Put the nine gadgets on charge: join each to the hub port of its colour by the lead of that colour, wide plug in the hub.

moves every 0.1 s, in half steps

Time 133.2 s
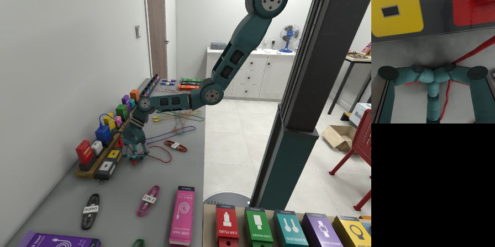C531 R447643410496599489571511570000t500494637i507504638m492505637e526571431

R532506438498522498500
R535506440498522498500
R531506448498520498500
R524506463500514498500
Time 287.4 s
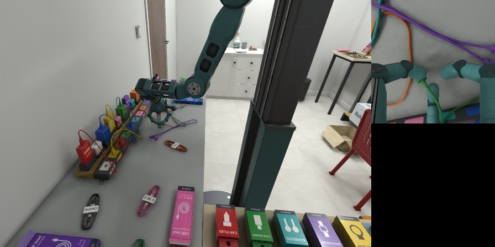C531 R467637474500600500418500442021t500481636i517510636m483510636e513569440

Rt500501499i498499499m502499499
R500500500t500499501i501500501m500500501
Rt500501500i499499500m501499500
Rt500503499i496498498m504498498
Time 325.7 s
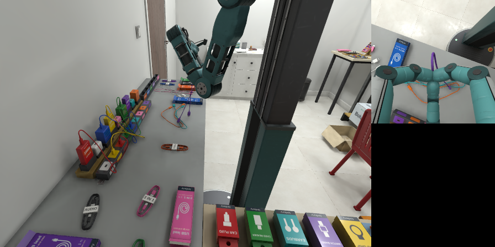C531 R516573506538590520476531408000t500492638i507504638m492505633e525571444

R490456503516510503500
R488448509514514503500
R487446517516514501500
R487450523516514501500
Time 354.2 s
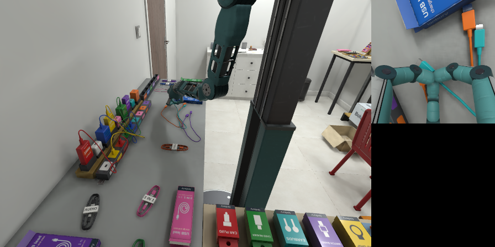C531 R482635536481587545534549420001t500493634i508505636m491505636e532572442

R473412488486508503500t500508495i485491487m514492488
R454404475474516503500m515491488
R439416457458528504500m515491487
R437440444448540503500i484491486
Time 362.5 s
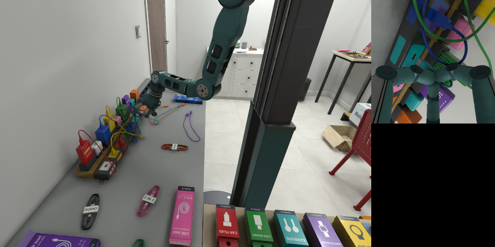C531 R434622481419559504442419506001t500494634i508505637m491505636e524571441

hold
hold
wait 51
R496510500504506500500
R492516498510510499500
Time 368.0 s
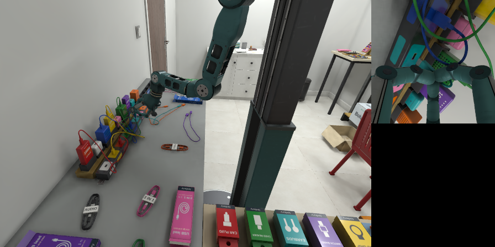C531 R433623481419559506442419506001t500494634i508505637m491505636e524571441

R494516498508508500500
R496510500
R496508504
R496504504
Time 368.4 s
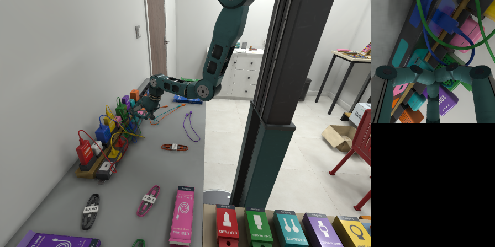C531 R432625481420559511442419505001t500494634i508505637m491505636e524571440

R496504502
R498506502
R498506500
R500508500
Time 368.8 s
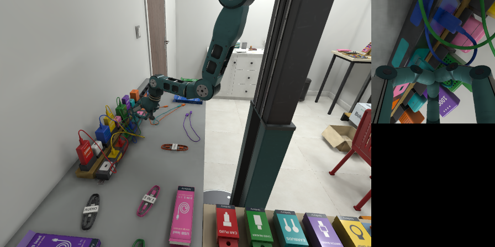C531 R432626481419558511442419505001t500494634i508505637m491505636e523571440

R500510500
R500512500
hold
hold
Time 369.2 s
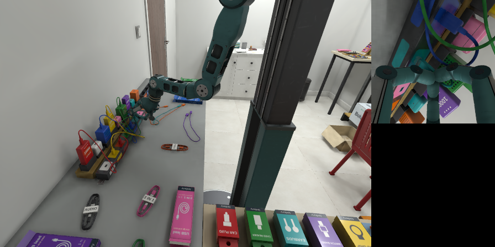C531 R431626481419558511442419505001t500494633i508505637m491505636e523571440

hold
R502512498t500513490i477487477m522487478
R502516498t500518484i472484467m527484468
R504520498t500519484i471483466m528484467
R504522498
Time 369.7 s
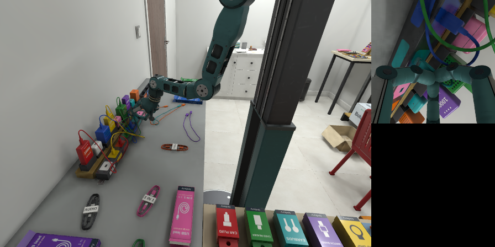C531 R431627482419558511443418505000t500494633i509505636m491505636e523571440

R506524498
R506528498
R506530498
R506534496
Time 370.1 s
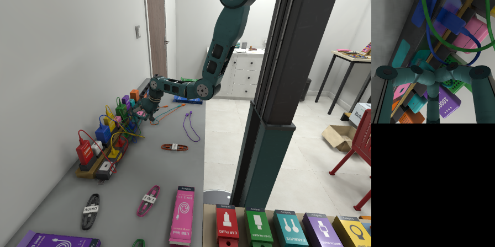C531 R431627482418557511443418504000t500495633i509505637m491505636e523571441

R506534496
R504534496
hold
hold
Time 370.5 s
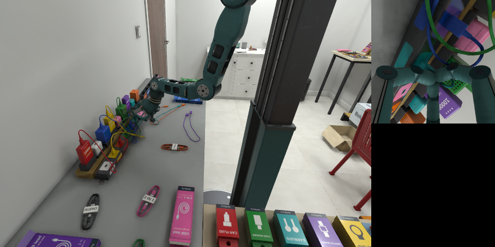C531 R432628481418556511444417504000t500495633i509505636m491505636e523571440

hold
R502522498
R504512498
R502506498t500512490i477487476m522487477
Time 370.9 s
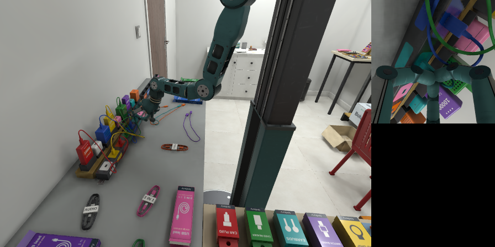C531 R432628481419557511443418504000t500495633i509505637m491505637e523571440

R502504498t500500498i492495491m508495491
R502502500t500491503i504502499m496502499
Rt500489504i506503500m494503500
R502500500t500489504i507504501m494504501
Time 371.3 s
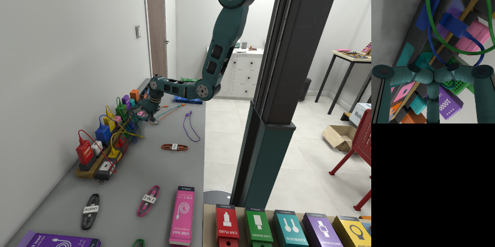C531 R432628481420559511442419505008t500488635i510506635m489506635e523571440

R504496498t500495502i505503501
R510492497t500499500i501501500m499501500
R516488497t500499500i501500500m499501500
R524482497
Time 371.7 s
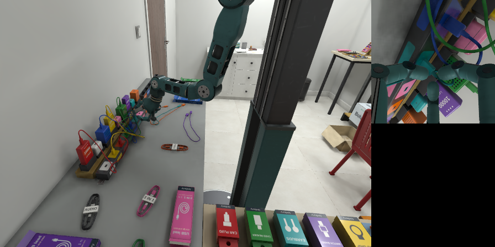C531 R434627481420559511442419505017t500483637i515508636m485508636e525572439

R534478496i501501500
R542472494
R542470494
R528478496
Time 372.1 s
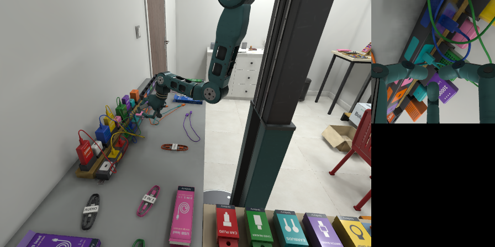C531 R442621480420559511442419505019t500482637i516509636m485509636e531573435

hold
hold
hold
hold
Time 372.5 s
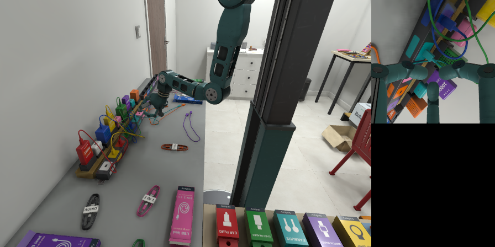C531 R443620480420559511442419505019t500482637i516509636m485509636e532573435

R509498512498516502500
R516494527494536504500
R526490543488556507500
R531486552486568509500
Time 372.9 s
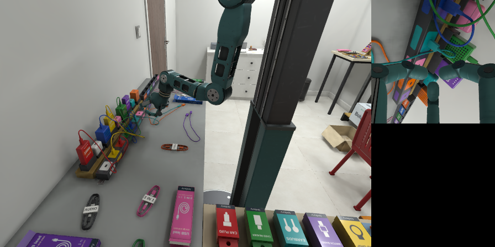C531 R446619485422557526447418521019t500482637i516509636m485509636e534573434

R535486556485576511500
R535486558485576513500
R537484558485576515500
R539482558485576515500
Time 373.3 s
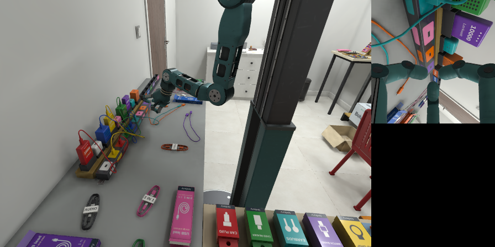C531 R454616498440556557474419552019t500482637i516509636m485509636e536573433

R539482556485576517500
R539482554485576519500
R539482552485574523500
R539482552485574523500
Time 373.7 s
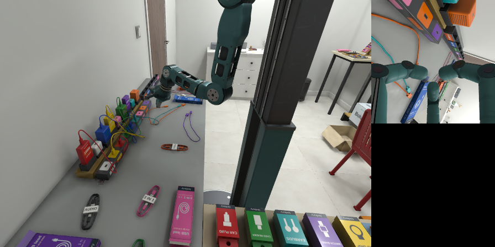C531 R462613508465557574510424564019t500482637i516509636m485509636e534573434

R539482550485574525500
R539482548488574527500
R539482546488572527500
R537480546488572529500
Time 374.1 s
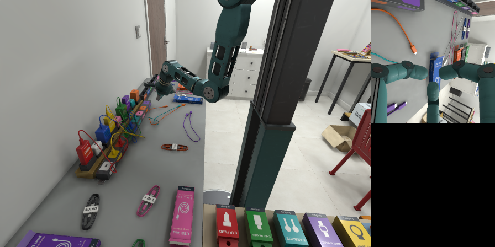C531 R472609519498562578560438550019t500482637i516509636m485509636e530572438

R537482546488572531500
R537484544488572533500
R537484544490570535500
R534482542490570535500
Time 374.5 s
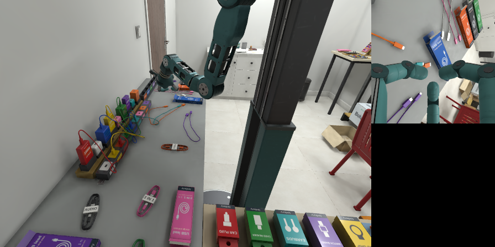C531 R480605529521571567590458516019t500482637i516509636m485509636e527571444

R534482542490568537500
R532482540490566537500
R528488532494554530500
R519490525495540522500
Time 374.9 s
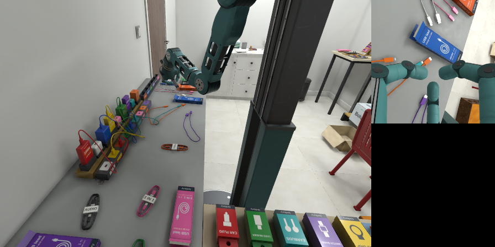C531 R487602536529581551595481476019t500482637i516509636m485509636e524569451

R511494511499522512500
hold
R500500498
hold
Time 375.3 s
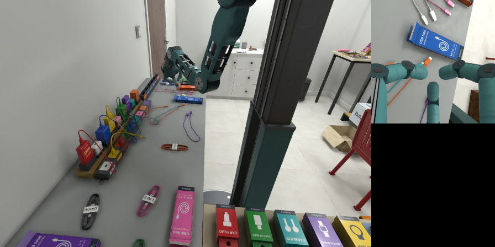C531 R488601538529583547593486466019t500482637i516509636m485509636e524569452

R500502500
R500508500e500508500
R500522500e500520500
R500536500e500534500
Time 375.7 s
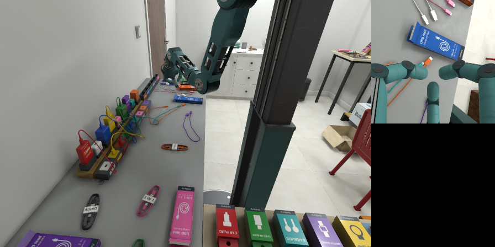C531 R488603538529583547593486467019t500482637i516509636m485509636e524571452

R500548500e502542500
R500552500e502546498
R500550500e502546498
R500544500e500544500
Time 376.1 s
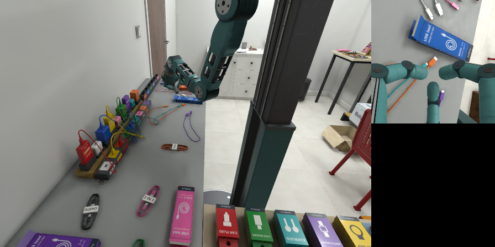C531 R488614538529583547593486467019t500482637i516509636m485509636e524580452

R500542500e500544500
R500544500e500544500
R500544500e500544500
R500542500e500544500
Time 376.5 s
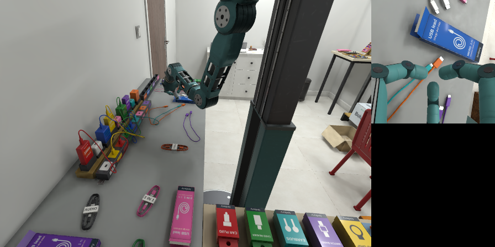C531 R488623538529583547593486467019t500482637i516509636m485509636e524589452

R500542500e500544500
R500540500e500544500
R500532500e498542502
R498518500e498530502
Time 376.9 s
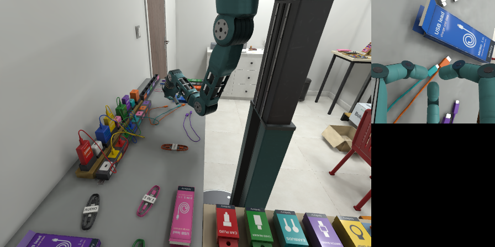C531 R488631538529583547593486467019t500482637i516509636m485509636e524598452

hold
hold
R500502498
R494508500506502502500
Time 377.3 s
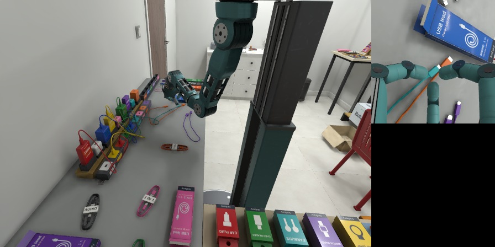C531 R488632538529583547593486467019t500482637i516509636m485509636e524599452

R486514501514506501500
R482518501520508501500
R482518501520508503500
R488522503
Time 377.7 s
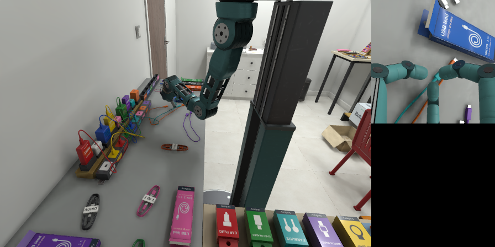C531 R485635538531577555592492461019t500482637i516509636m485509636e524600449

R496524500
R506518496502500500500
R511512489
R519504481
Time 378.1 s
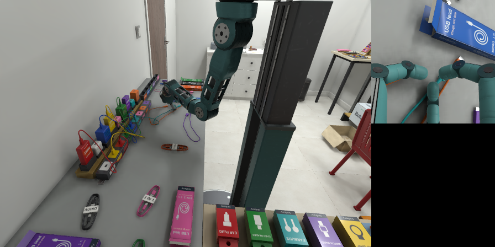C531 R485638538531576557591493460019t500482637i516509636m485509636e525601447

R526500470
R532500466
R528500472496500498500m499501501
R516494495482500495500
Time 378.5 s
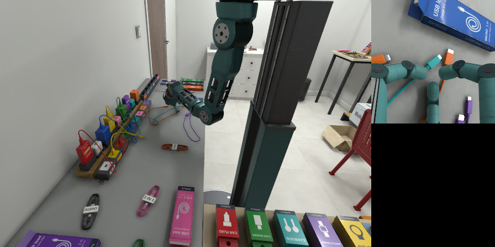C531 R491638532531577556591492460019t500482637i516509636m485509636e530602441

R501488516468498494500
R492488529459498492500
R492496529459498492500
R495498518474498496500
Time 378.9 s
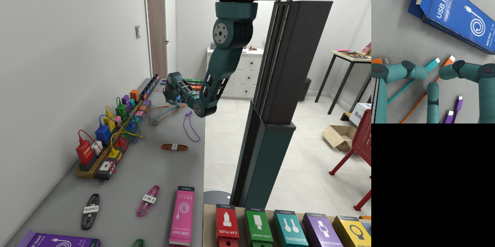C531 R490637535534587536591478465020t500482637i516509636m484509637e523598455

hold
R502500498498500500500
R500498498
hold
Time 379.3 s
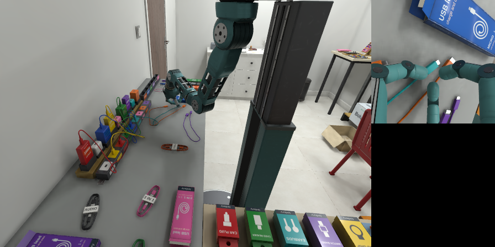C531 R491637536535588532591476467020t500482637i516509636m484509637e521597457

R498500502504500502500
R494498504520502505500
R488494505537506510500
R484490505547506513500
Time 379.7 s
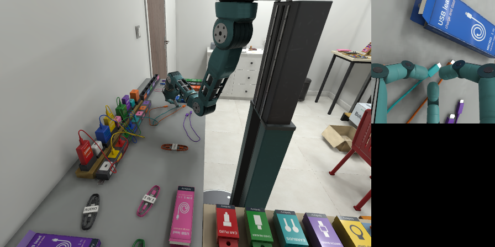C531 R489636537533585542591484462020t500482637i516509636m484509637e523599453

R486490507547506515500
R490504505533504510500
R496518502
R500520500
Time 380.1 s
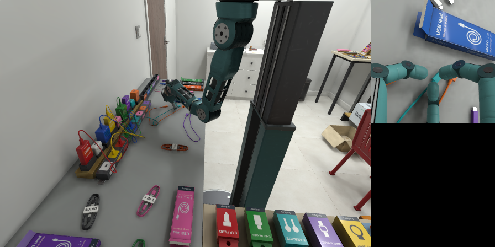C531 R487636538528575560590500457020t500482637i516509636m484509637e527601445

R504512496
R508504492498498500500
R511502487496498498500
R513504485492500496500
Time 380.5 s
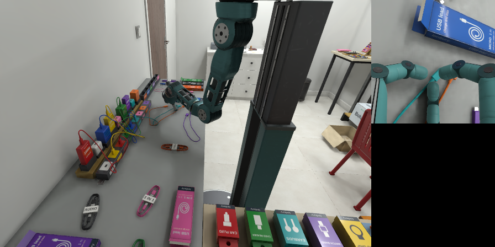C531 R488638537528576559591499458020t500482637i516509636m484509637e528602444

R511506487486500495500m500500499
R506510496473498492500
R500514504463496490500
R496514506461498488500m499501501
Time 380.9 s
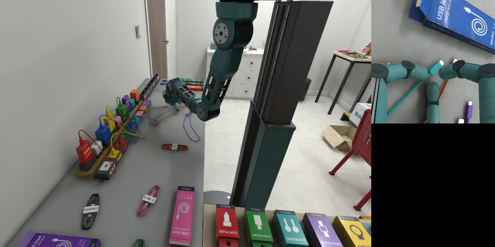C531 R490640535532583546591487461019t500482637i516509636m485509635e525600449

R496512504467498490500
R498508502480500495500
R500506500490500499500
R500506500m499501501
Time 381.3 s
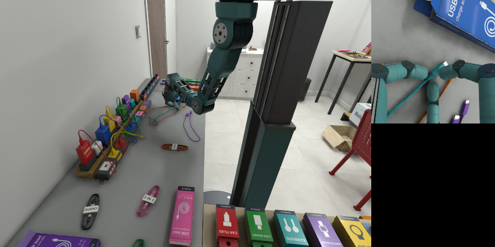C531 R489642536535588532590477464019t500482637i516509636m485509636e521597456

Rt500503500i498499500m501499501
R500508500t500505500i496498500m504498500
hold
Rt500504500i496498500m504498500
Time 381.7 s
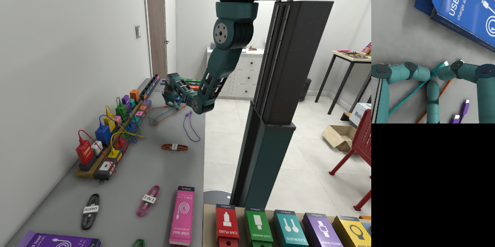C531 R489642535535588531590476465012t500487636i513508636m487507636e521597457

R500506502t500504500i496498500m503498501
Rt500504500i496498500m503498501
Rt500504500i496498500m503498501
Rt500499500i496497500m499500500
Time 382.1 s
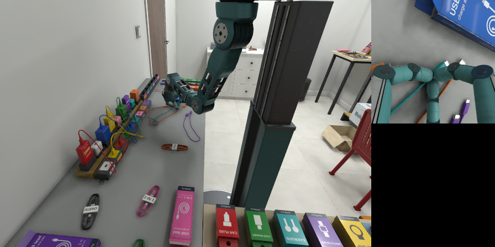C531 R489642535535588531590476465005t500490637i509505637m490506637e521597457

Ri496497500
Rt500499499i495497500
Rt500501500i499500500m501500500
R500506500500500500500t500504498i497498498m504498498
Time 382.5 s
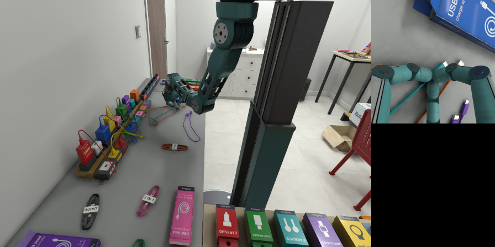C531 R490642536535588532590476464004t500489637i507504636m489506636e521597457

Rt500506496i494497495m507496495
Rt500507495i492496494m509495493
R500506500
hold
hold
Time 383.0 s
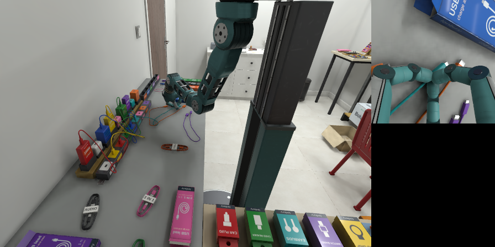C531 R489642535536588531590476465002t500490636i506503634m490506636e521597457

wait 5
R498504500
R498500500
R500492500
R500486500
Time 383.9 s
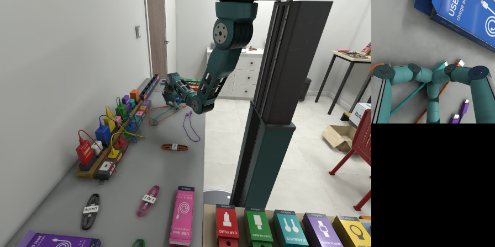C531 R489641535535588531590476465001t500490636i505503634m491505636e521597457

R500478500t500505497i496498498m506497496
R500474500
R500470502
R500480502
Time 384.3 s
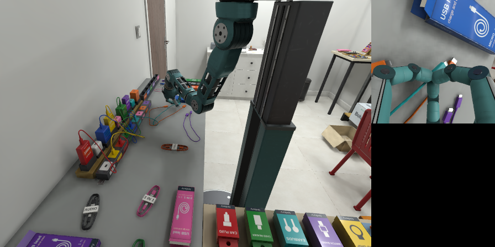C531 R489636535535588532591476465001t500490636i506503634m491505636e521597457

hold
hold
hold
R494480500498492496500t500507495i493496495m509495493
R488462505494480492500t500508494i492495494m510494492
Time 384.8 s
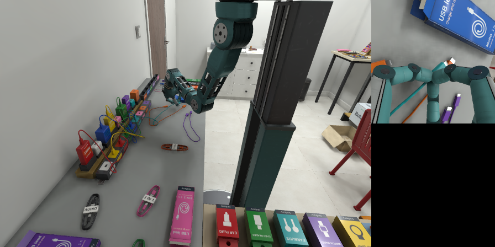C531 R489634535536588532591475466001t500490636i505503634m491505636e520596458

R473464512489458487500t500509494i491495493m511493491
R463480518485436481500i492495494m511494492
R457494521483424479500i491495493m511493491
R457500521483420481500t500510492i489494491m513493489
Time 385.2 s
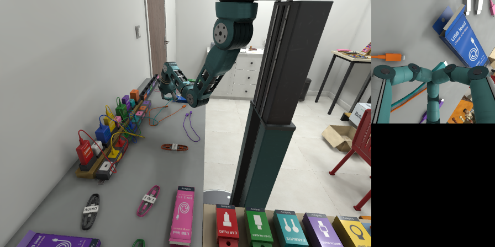C531 R482629539532587538593463506001t500491637i505503634m491505637e515592466

R457504521487420485500t500512492i488493490m514492488
R459504522489418487500t500512491i487493489m515491487
R463506524489418491500
R465508524492416492500
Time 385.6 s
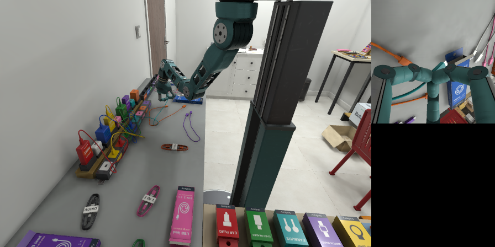C531 R474630544517588545569457558001t500491637i505503635m491505637e511586474

R467508522494416496500
R467508520496416496500
R471506516498418498500
R475506513500416500500
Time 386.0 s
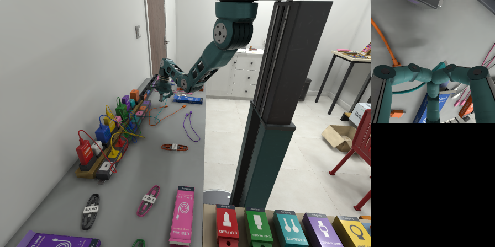C531 R466632548492589545524458587001t500491637i505503635m491505637e509580481

R478506509502416500500
R480504505502416498500
R484502499504416498500
R488500495506416496500
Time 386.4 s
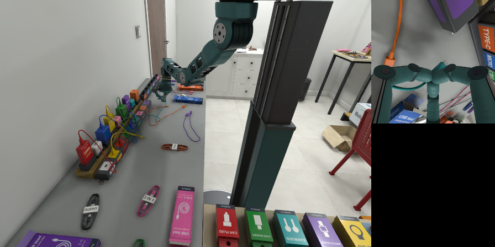C531 R462633549469588535470456585001t500491637i505503635m491505637e507574486

R491498488506418494500
R489494483506418492500
R491492478505416490500
R491490476507416490500
